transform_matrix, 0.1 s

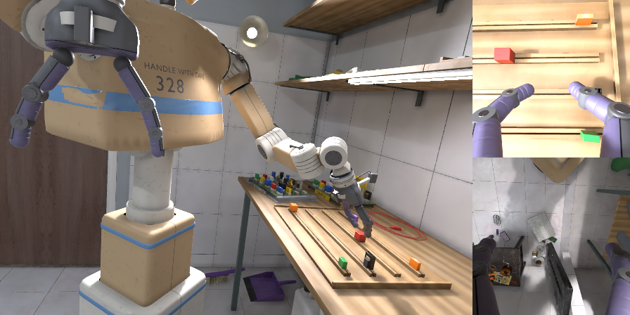R 241 -343 1139, 0 0 -100, 77 64 0, 126, tips 0 -74 146, 0 74 147. L 502 287 899, 39 34 -86, 65 -76 -1, 40, tips 0 29 146, 0 -28 146. Base. Camera 546 -554 1204, -47 86 -19, 86 49 11
right matrix: -0.644 0.765 0.004 0.241 0.765 0.644 0.000 -0.343 -0.002 0.003 -1.000 1.139; gripper: 0.126; thumb: 0.000 -0.074 0.146; index: 0.000 0.074 0.147
left matrix: 0.656 0.646 0.390 0.502 0.551 -0.763 0.337 0.287 0.515 -0.006 -0.857 0.899; gripper: 0.040; thumb: 0.000 0.029 0.146; index: 0.000 -0.028 0.146
base: 0.000 0.000 0.000

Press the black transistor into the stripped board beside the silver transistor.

right matrix: -0.644 0.765 0.003 0.241 0.765 0.644 0.001 -0.344 -0.001 0.003 -1.000 1.139
left matrix: 0.666 0.629 0.400 0.525 0.538 -0.777 0.327 0.251 0.516 -0.003 -0.857 0.897
